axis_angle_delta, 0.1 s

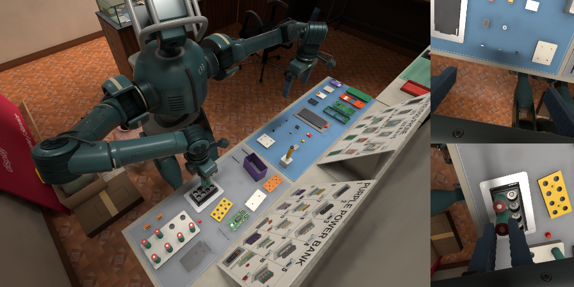R 364 -141 120, -1 7 -100, 100 0 -1, 16. L 353 335 234, 0 0 -100, 0 -100 0, 110. Base. Camera 669 -351 778, -46 40 -79, 66 75 0

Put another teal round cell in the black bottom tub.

right position: 0.0 0.1 -0.4; rotation: -0.09 0.96 -0.25 0.1; gripper: 0.9
left position: 0.0 0.0 0.0
base: 0.0 0.0 0.0
